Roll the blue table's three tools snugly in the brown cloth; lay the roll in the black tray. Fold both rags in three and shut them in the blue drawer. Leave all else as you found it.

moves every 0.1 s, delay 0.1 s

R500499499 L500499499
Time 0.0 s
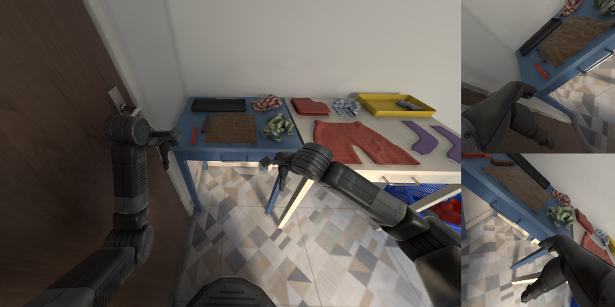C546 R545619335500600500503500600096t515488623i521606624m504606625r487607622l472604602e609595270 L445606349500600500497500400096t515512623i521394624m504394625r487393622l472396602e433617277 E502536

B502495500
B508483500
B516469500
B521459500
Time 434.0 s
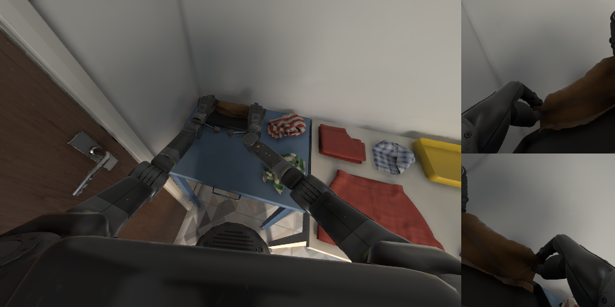C557 R530636402514553584513415551000t514539626i524551626m507552627r490543555l478542550e560612284 L481636415530553579486585448000t515458624i524447626m507448625r490457556l478459551e438610295 E505555

R499503495499500501500 L499502495
R498501491 L498501491499500500500
R498501490499500500500 L498500490
R498501490499500500500 L498501490499500501500
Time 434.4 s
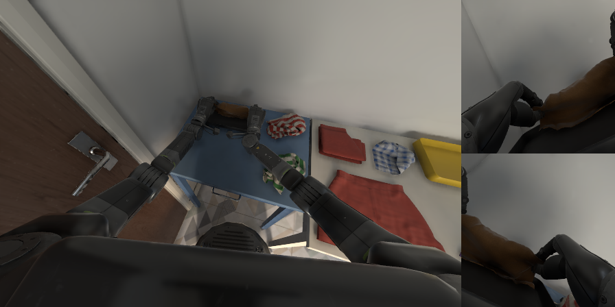C557 R529638400513554583514416552000t514539626i524551626m507552627r490543555l478542550e560613283 L480638414530554579486584448000t515458624i524447626m507448625r490457556l478459551e437611294 E505555

R498501491 L498500491499500501500
R498501491499500500500 L497501491
R498501491499500501500 L497500491499500500500
R499500492 L498501492
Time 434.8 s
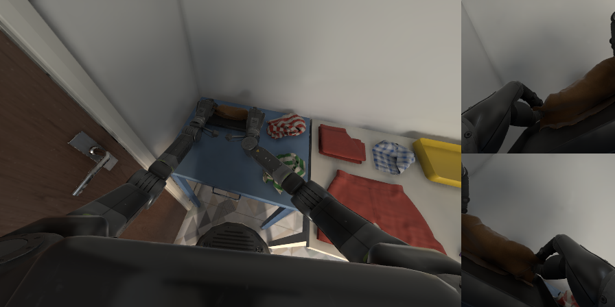C557 R528639397513555582514417553000t514539626i524551626m507552627r490543555l478542550e561615280 L479639411530555578486583447000t515458624i524447626m507448625r490457556l478459551e435614290 E505555

R500500495 L499499495
hold
hold
hold
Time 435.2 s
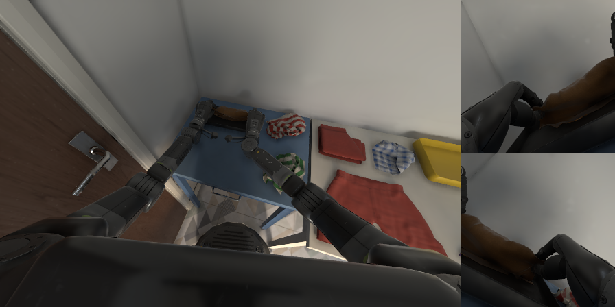C557 R528639396513555582515417554000t514539626i524551626m507552627r490543555l478542550e562616279 L479639409530556578486583446000t515458624i524447626m507448625r490457556l478459551e434615288 E505555

R500498499
R500498498499500500500
R499498496498500500500e504500500 L500498496498500500500
R499499494497500500500 L499499493497500501500
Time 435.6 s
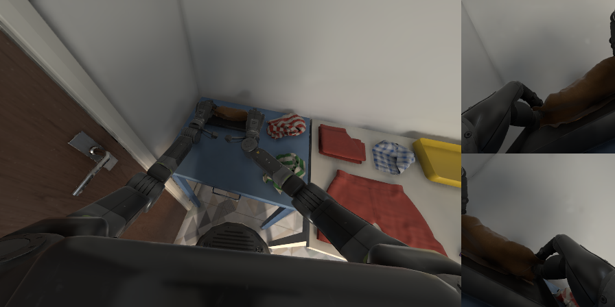C557 R528639396513556582515417554000t514539626i524551626m507552627r490543555l478542550e562616279 L479639409530556578486583446000t515458624i524447626m507448625r490457556l478459551e434615288 E505555

R498498492497500501500 L499499491496500501500
R498498491496500501500 L498499491497500501500
R498498491496500501500 L498498492497500501500
R498499492496500501500 L498499492496500501500
